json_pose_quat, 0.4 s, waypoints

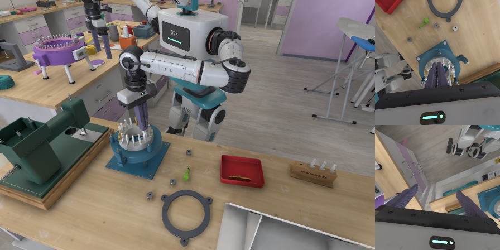R 375 -333 303, 0 0 -100, 0 100 0, 128. L 489 234 209, 0 0 -100, 98 17 0, 4. Base. Camera 744 759 685, -52 -57 -64, -75 66 2
{"right": {"position": [0.375, -0.333, 0.303], "rotation": [0.000, 0.000, -1.000, 0.000], "gripper": 0.128}, "left": {"position": [0.489, 0.234, 0.209], "rotation": [0.000, 0.643, 0.766, -0.003], "gripper": 0.004}, "base": [0.000, 0.000, 0.000]}

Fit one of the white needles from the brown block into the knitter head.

{"left": {"position": [0.489, 0.234, 0.194], "rotation": [0.000, 0.643, 0.766, -0.002], "gripper": 0.000}, "base": [0.000, 0.000, 0.001]}
